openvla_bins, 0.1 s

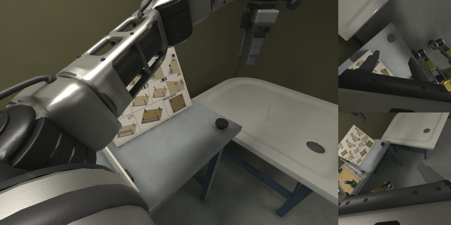R 362 147 -35, 0 -4 100, 96 27 1, 110. L 236 -171 470, 1 79 61, -12 61 -78, 76. Base. Head 50 38. Camera 1231, 0 -79 -62

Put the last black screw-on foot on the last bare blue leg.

128 128 128 128 128 128 255 128 134 134 128 127 127 176 128 128 128 128 128
